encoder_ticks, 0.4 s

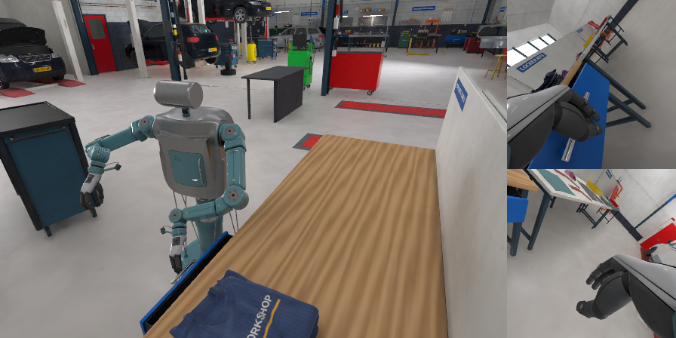R joints 59 59 -49 127 46 -85 56, 493 -257 933, 0 0 -100, 100 0 0, 36, tips 15 21 125, 21 72 125, 4 73 125. L joints 55 24 -90 91 -4 -92 101, 521 159 708, 20 24 -95, -89 -37 -28, 5, tips 15 -37 125, 21 -57 126, 4 -57 125. Torso joints 261. Base. Camera 1226 785 1623, -83 -33 -45, -35 94 -3
2720,2721,1490,3490,2568,1086,2686,36,15,21,125,21,72,125,4,73,125,2674,2316,1029,3083,2004,1006,3194,5,15,-37,125,21,-57,126,4,-57,125,261,0,0,2048

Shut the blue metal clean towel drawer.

2721,2719,1489,3491,2567,1083,2687,36,15,21,124,21,72,125,4,73,125,2661,2377,1043,3096,1981,1016,3219,8,15,-36,125,21,-57,126,2,-63,127,261,0,0,2048
